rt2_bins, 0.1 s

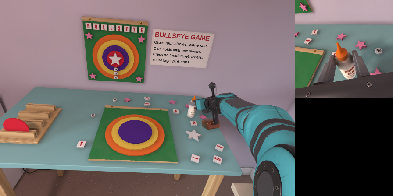R 703 115 105, 68 53 -51, 62 -79 0, 36. Camera -145 188 600, 84 18 -52, 25 -96 8

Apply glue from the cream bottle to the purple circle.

0 115 141 129 113 143 155 255
